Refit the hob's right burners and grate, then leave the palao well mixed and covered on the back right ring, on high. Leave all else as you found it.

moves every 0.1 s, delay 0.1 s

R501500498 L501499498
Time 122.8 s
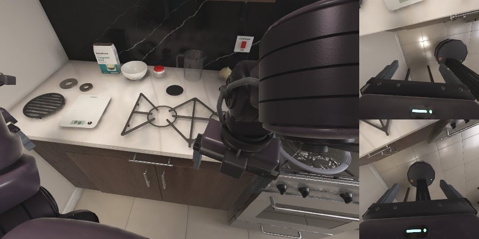C547 R521585287500600500592500460110e580491241 L380602321500600500592500460110e443491297 E524547

E490500
E465499
R500499499 L500499499 E436498
E418497
E420497
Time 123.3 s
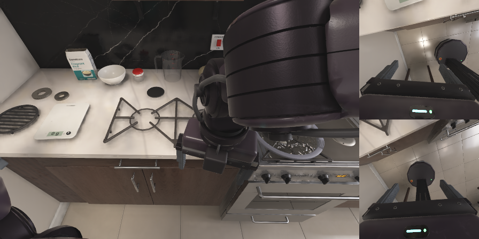C547 R505585291500600500599499486110e574491263 L359602287500600500599500486110e427491280 E508546

E444497
hold
hold
hold
hold
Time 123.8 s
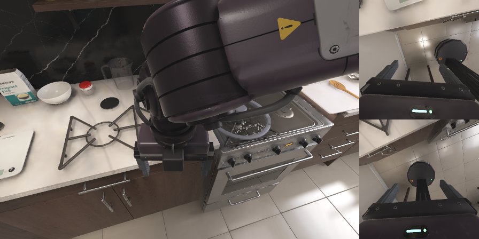C546 R495586292500600500600500500110e568491273 L352602266500600500600500500110e420492269 E500546

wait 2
R504500502500511500500
R507500506500524501500
R509500511501536501500
R511500515500546500500
R512500516500550500500
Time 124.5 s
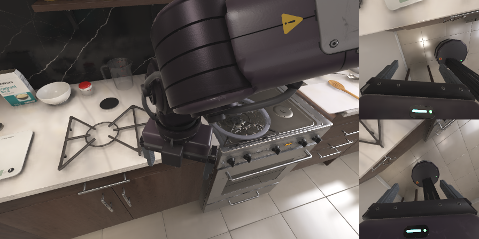C546 R499586297500600500586500450110e571495277 L352602266500600500600500500110e420492269 E500546

R512500515500551500500
R512499515500551500500e506507507
R513500515500551500500e505507506
R513500515501551500500
R513500516500551500500
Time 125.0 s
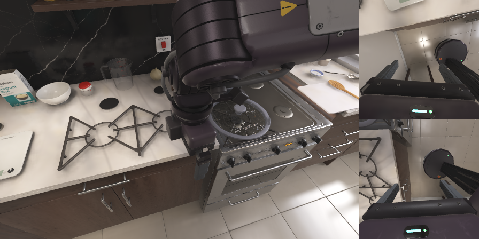C546 R504586305500600500515500401110e576500281 L352602265500600500600500500110e420492269 E500546

R512500516500551500500e502504503
R512500516500551499500e500499499
R512500515500550500500e501501501
R512500515500550500500e501500500
R512500515501551500500e501502502
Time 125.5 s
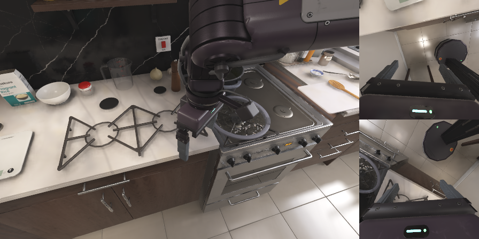C546 R511587315500600499420500440110e578501281 L352602265500600500600500500110e420492268 E500546

R512500515501551500500e500502502
R512500516500551500500e499502501
R512500515500551500500e499503502
R512500515500551500500e499501501
R513500516500551500500e500503504
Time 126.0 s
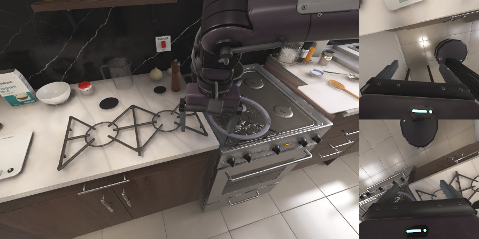C546 R517587324500600499403500525110e579502282 L352602265500600500600500500110e420492268 E500546

R513500515500550500500e499503504
R512500515500550500500e498502503
R512500516500551500500e499505506
R512500515500551500500e498503504
R511500515500551503500e505505503
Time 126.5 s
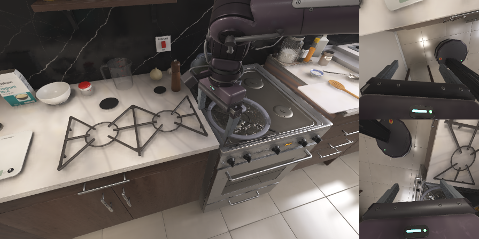C546 R523587333500600499468501595110e579504283 L352602265500600500600500500110e420492268 E500546

R510499516501551507500e515513504
R511500517503551511500e527519502
R511500518505551513500e532521498
R511499519508550513500e530519495
R511499519510549511500e523516494
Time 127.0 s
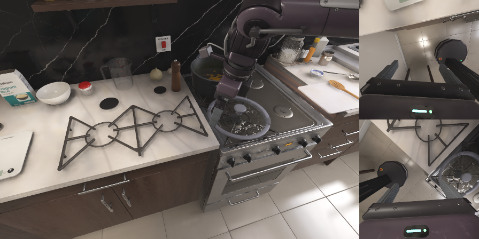C546 R529587345485598515569500573110e593513282 L352602265500600500600500500110e419492268 E500546

R509499515509540508500e514510496
R506499511508528505500
R503499506505515502500
hold
R502499499
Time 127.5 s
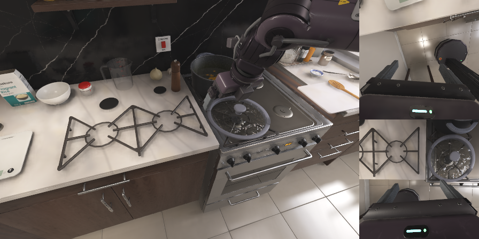C546 R531587350488594533594500535110e598516281 L352602265500600500600500500110e419492268 E500546

R502499498500500500500
hold
hold
hold
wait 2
R502499498
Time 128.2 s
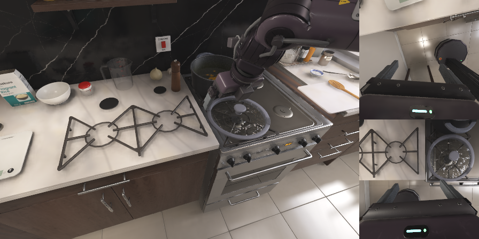C546 R532587350488594533594500535110e598516281 L352602265500600500600500500110e419492268 E500546

hold
hold
hold
L502497496494501500500
L502495492488503501500
L502490490481505501500
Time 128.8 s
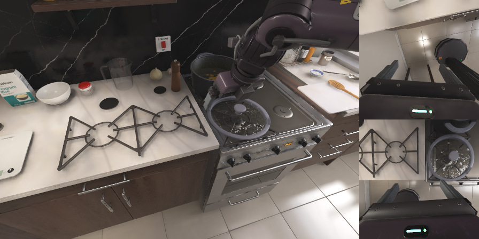C546 R532587350488594533594500535110e598516281 L352602264500600494600500499110e422493273 E500546

L502484488475505501500
L501478487471506503500
L498472487468507504500
L497465489466507504500
L496460493466507504500
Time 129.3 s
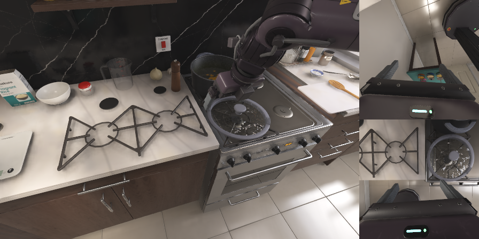C546 R532587350488594533594500535110e598516280 L352590258492583444599501487110e438509292 E500546

L495456497467507506500
L494452501467507507500
L495448507467506508500
L497446512467506508500
L499444518467506509500
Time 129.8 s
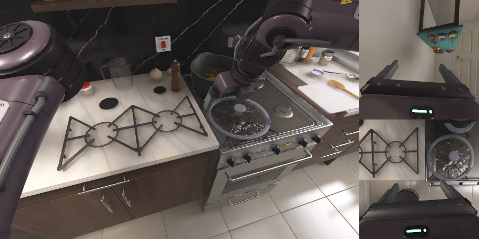C546 R532587350488594533594500535110e598516280 L349564259476532408597500474110e452541305 E500546

L501443523467506510500
L504443528467505511500
L507444533468505512500
L511445537468505513500
L515447541467505513500
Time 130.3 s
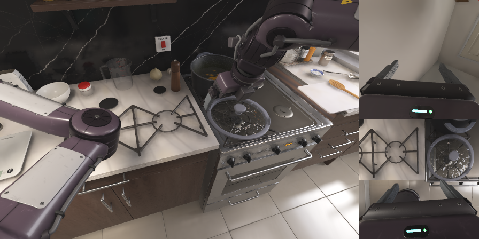C546 R532587350488594533594500535110e598516280 L351534275466468411593500464110e451581300 E500546

L520451546467504513500
L524455550468504514500
L529459553469504515500
L533464554468503515500
L537471555468503515500
